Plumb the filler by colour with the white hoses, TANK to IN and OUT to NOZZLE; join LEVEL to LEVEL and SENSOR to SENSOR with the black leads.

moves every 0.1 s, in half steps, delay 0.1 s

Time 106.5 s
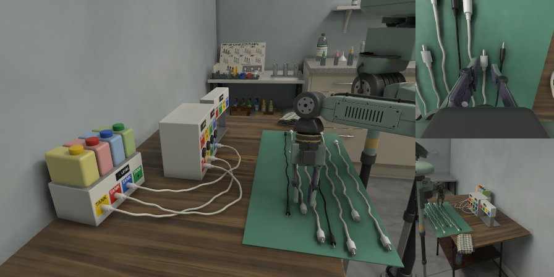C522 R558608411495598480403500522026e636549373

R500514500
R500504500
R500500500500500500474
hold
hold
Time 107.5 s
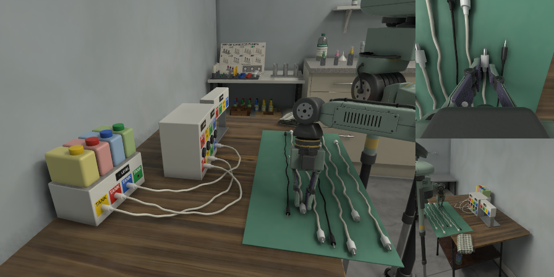C522 R558611412495598480403500522015e636550373

R500496500
R496470502500502500500
R486446504500506500500
R456450512500518500500
R425472521500530500500e422482497
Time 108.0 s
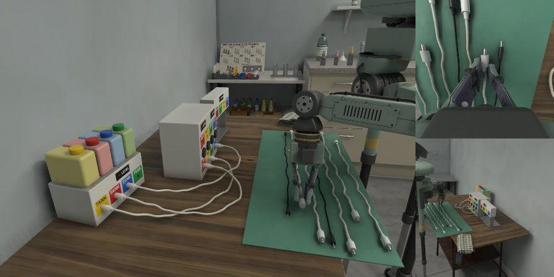C522 R557605412494598480403500524015e635547372

R409484527500536500500e410482501
R405488529500538500500
R407492529500540502500
R409492529500540502500
R409492529500538502500e423494517
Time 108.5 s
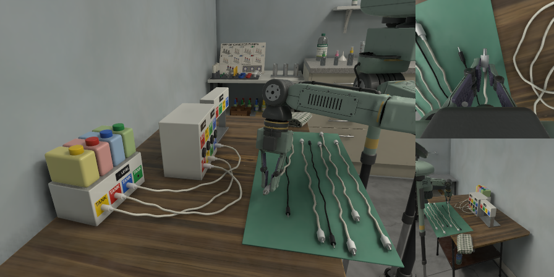C522 R534600419489598482416500554015e612544373

R407492527500538502500
R407492527500538502500
R409492527500538502500
R409492529500538502500e431498530
R409492527500538502500e435494532
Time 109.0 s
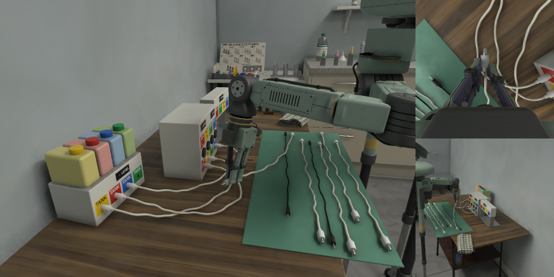C522 R509598426484598488440500580015e591544379

R411492525500538502500e437498534
R417494523500538502500e443502534
R427494519500538502500e453502530
R437496516500538502500e461504527
R450496512500538502500e471504521
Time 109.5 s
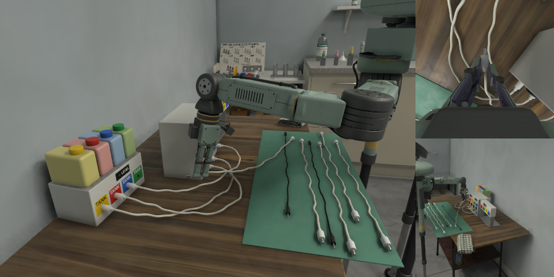C522 R485596434481598495476500597015e572544390

R456498508500538502500e475504519
R462498507500538502500e481502515
R466498505502538502500
R468500503500538502500
R466504505500538500500
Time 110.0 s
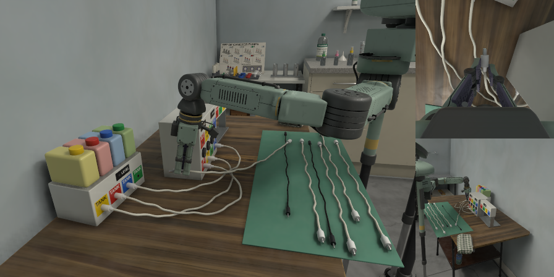C522 R474595436479598503511500599015e566545394

R452516512500532500500
R435530520500526500500
R429536524498516502500e448512556
R435534522e454506554
R445526520500500502500
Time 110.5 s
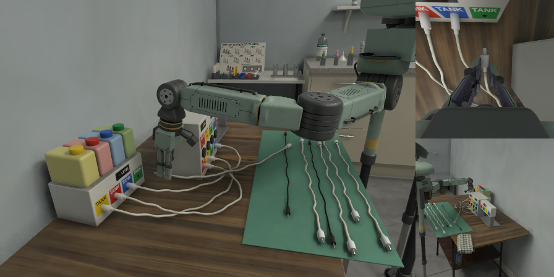C522 R458601440481598507534500594015e554548407

R457520517
R474510509
hold
hold
hold
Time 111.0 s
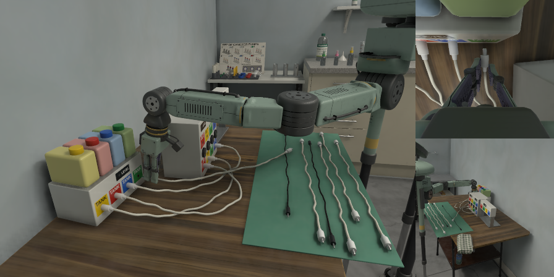C522 R451604443481598507534500594015e550550414

hold
hold
hold
R488500502498500498500
R478500505
R480500507
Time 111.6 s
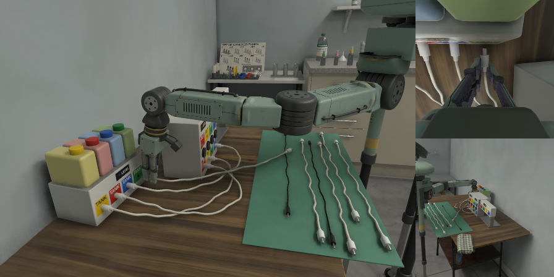C522 R449604443481598507534500594015e549550415

R480500507500500500500
R464500513500500500500
R445502518
R457502515
R490504502
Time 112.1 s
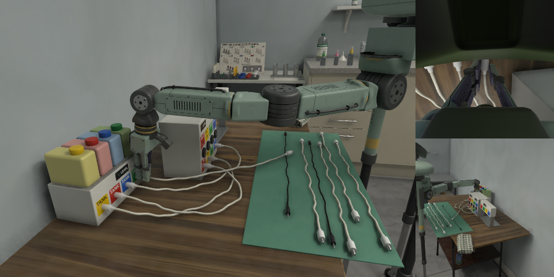C522 R443604446484598506534499594015e542549428

R502502498
R504502498
R502502498
hold
hold
hold
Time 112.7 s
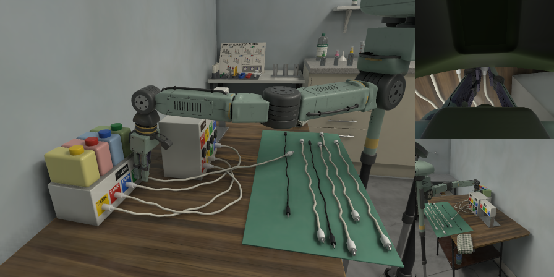C522 R443604446482598506534500594015e543549426

R502502498500500500510
R502502498500500500506
hold
hold
R502500500
R506500498500496500500
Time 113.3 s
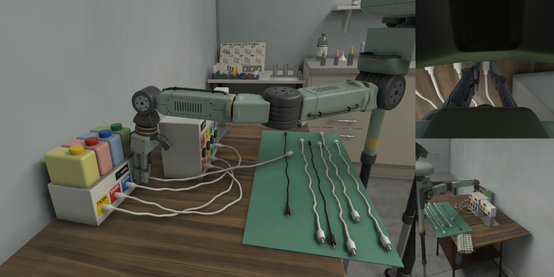C522 R443605445482598506533500594021e543549425

R512500498502492502500
R510500498
hold
hold
R500500502500500500479
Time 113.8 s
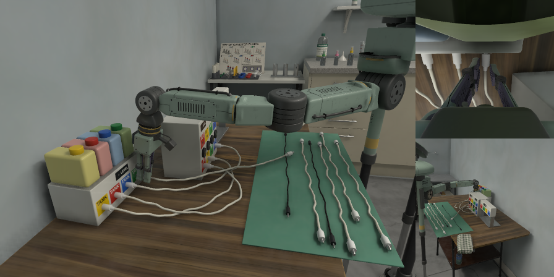C522 R445604445480598507530500595021e545550422

hold
hold
hold
hold
hold
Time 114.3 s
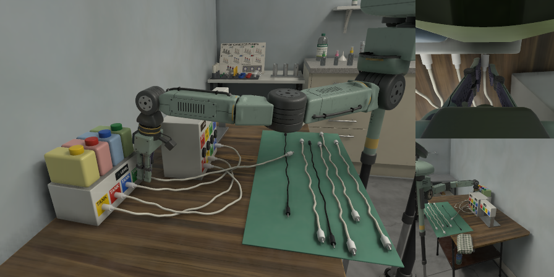C522 R445604445480598506530500595015e545550422

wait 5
R500500498
hold
hold
R502502496
R498502498
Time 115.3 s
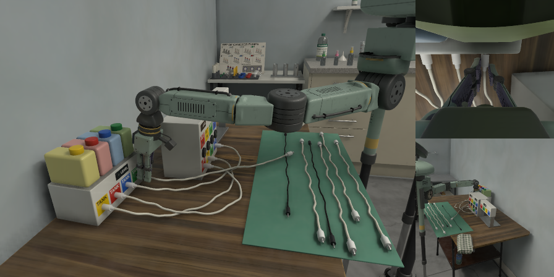C522 R445604445480598507530500595015e545550422

R478502503
R462502509
R470502507
R490502500e505494484
R498502494
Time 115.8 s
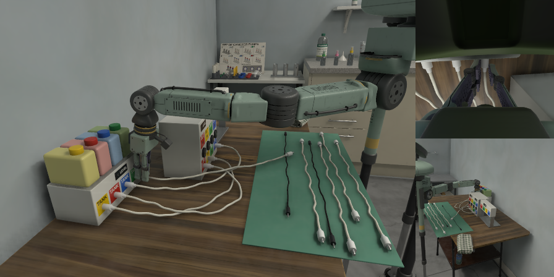C522 R443604446483598507530499595015e543549427

R498502494
hold
hold
R500502496
R498502498
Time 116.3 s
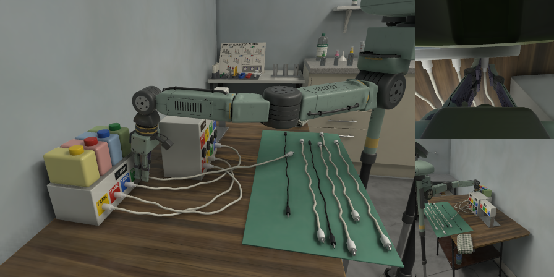C522 R443605446481598507530499595015e543549425

R478502501
R456502508
R458504507
R488504498
R512504490
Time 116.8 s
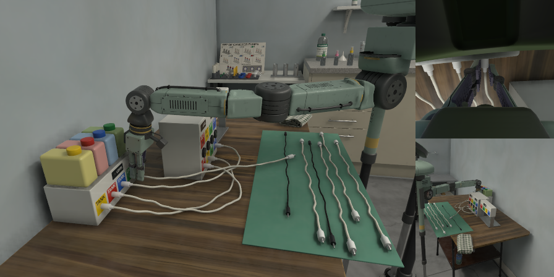C522 R439604447482598507529499596015e539548436

R512504490
hold
hold
R510502494
B500501500
R510502498 B501503500
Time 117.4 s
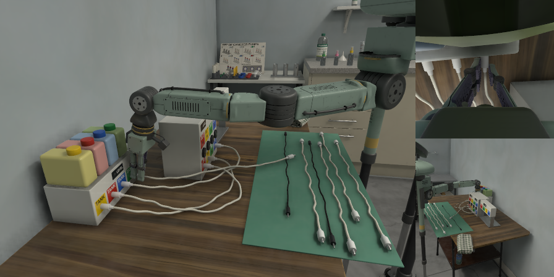C522 R439605447479597507529499596015e542549429

R512502502 B501504500
R512502504 B502505500
R514502506 B502507500
R514502510 B503508500
R514502512 B503509500
